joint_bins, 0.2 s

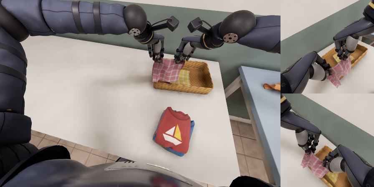R joints 110 48 -105 113 -100 51 -117, 538 -99 228, -7 27 -96, 97 25 0, 0, tips 18 43 125, 22 56 127, 5 50 127, -13 47 122, -28 49 109. L joints 106 29 -99 106 73 -56 76, 539 -19 227, -7 -27 -96, -96 27 0, 0, tips 16 -37 125, 22 -51 126, 4 -51 126, -12 -43 120, -27 -49 109. Torso joints 654. Base. Head 8 56. Camera 121 10 554, 55 8 -83, 14 -99 0

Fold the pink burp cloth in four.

128 136 127 132 131 131 124 0 128 128 128 128 128 128 128 128 128 128 128 128 128 128 128 127 120 129 125 129 126 129 1 128 128 128 128 128 128 128 128 128 128 128 128 128 128 128 128 128 128 128 128 128
